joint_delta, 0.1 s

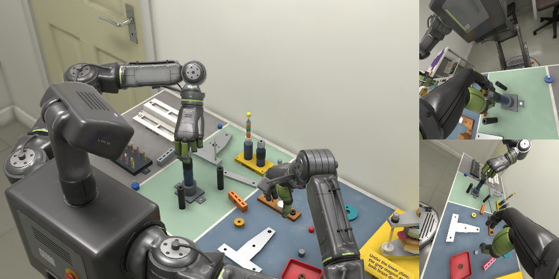R joints 79 74 -55 121 109 -76 -14, 377 -233 1003, 0 0 -100, 46 89 0, 46, tips 15 17 124, 24 77 125, 7 77 126, -10 40 66, -21 39 60. L joints 98 29 -94 80 134 -96 -97, 428 102 948, 0 -1 -100, 87 50 -1, 13, tips 15 -32 124, 24 -58 125, 6 -62 125, -10 -42 56, -22 -42 51. Torso joints 337. Base. Camera -405 -712 1926, 59 51 -62, 63 -77 -3

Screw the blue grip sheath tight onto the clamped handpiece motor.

R500500500501500500501500t500500500m500500500r500500500l500500501 L498449502457481407371487t500487496i498507498m500509497r500500500l500500500 B500500500
